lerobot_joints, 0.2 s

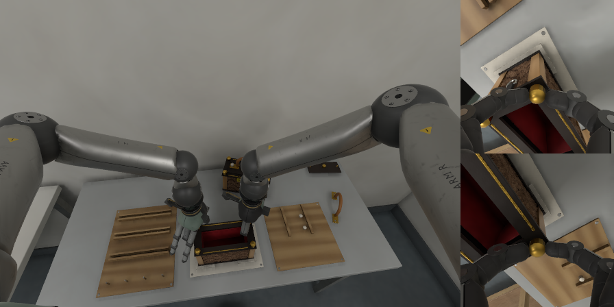R joints 93 5 -129 98 -51 -2 -164, 446 -27 125, 0 0 -100, 96 -28 1, 15, tips 0 -18 129, 23 101 131, 0 16 131, -23 102 129. L joints 80 32 -114 111 -66 -18 -36, 409 144 124, 0 0 -100, 92 -38 0, 15, tips 0 17 129, 23 -102 129, 0 -16 131, -23 -102 129. Torso joints 928. Base. Camera 135 8 827, 66 6 -75, 9 -100 0
{"right_j1.pos": 92.9, "right_j2.pos": 5.4, "right_j3.pos": -129.4, "right_j4.pos": 97.5, "right_j5.pos": -51.1, "right_j6.pos": -2.3, "right_j7.pos": -163.6, "right_grip.pos": 12, "right_thumb_x.pos": 0.0, "right_thumb_y.pos": -17.5, "right_thumb_z.pos": 129.3, "right_index_x.pos": 23.0, "right_index_y.pos": 101.0, "right_index_z.pos": 130.7, "right_middle_x.pos": 0.0, "right_middle_y.pos": 15.6, "right_middle_z.pos": 131.2, "right_ring_x.pos": -23.0, "right_ring_y.pos": 102.4, "right_ring_z.pos": 129.3, "left_j1.pos": 80.4, "left_j2.pos": 32.4, "left_j3.pos": -113.6, "left_j4.pos": 110.8, "left_j5.pos": -65.7, "left_j6.pos": -17.5, "left_j7.pos": -36.3, "left_grip.pos": 12, "left_thumb_x.pos": 0.0, "left_thumb_y.pos": 17.3, "left_thumb_z.pos": 129.1, "left_index_x.pos": 23.0, "left_index_y.pos": -102.3, "left_index_z.pos": 129.1, "left_middle_x.pos": 0.0, "left_middle_y.pos": -15.9, "left_middle_z.pos": 131.2, "left_ring_x.pos": -23.0, "left_ring_y.pos": -102.5, "left_ring_z.pos": 129.1, "t1.pos": 927.5, "forward.pos": 0.0, "left.pos": 0.0, "turn_left.pos": 0.0}

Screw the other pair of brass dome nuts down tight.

{"right_j1.pos": 92.7, "right_j2.pos": 6.0, "right_j3.pos": -129.2, "right_j4.pos": 97.6, "right_j5.pos": -50.8, "right_j6.pos": -2.4, "right_j7.pos": -163.1, "right_grip.pos": 0, "right_thumb_x.pos": 0.0, "right_thumb_y.pos": -16.5, "right_thumb_z.pos": 128.3, "right_index_x.pos": 23.0, "right_index_y.pos": 102.0, "right_index_z.pos": 129.7, "right_middle_x.pos": 0.0, "right_middle_y.pos": 11.6, "right_middle_z.pos": 129.2, "right_ring_x.pos": -23.0, "right_ring_y.pos": 101.4, "right_ring_z.pos": 130.3, "left_j1.pos": 80.5, "left_j2.pos": 32.5, "left_j3.pos": -113.7, "left_j4.pos": 110.8, "left_j5.pos": -65.6, "left_j6.pos": -17.4, "left_j7.pos": -37.4, "left_grip.pos": 9, "left_thumb_x.pos": 0.0, "left_thumb_y.pos": 17.3, "left_thumb_z.pos": 128.1, "left_index_x.pos": 23.0, "left_index_y.pos": -102.4, "left_index_z.pos": 129.0, "left_middle_x.pos": 0.0, "left_middle_y.pos": -11.9, "left_middle_z.pos": 129.2, "left_ring_x.pos": -23.0, "left_ring_y.pos": -102.6, "left_ring_z.pos": 129.0, "t1.pos": 927.5, "forward.pos": 0.1, "left.pos": 0.0, "turn_left.pos": 0.0}
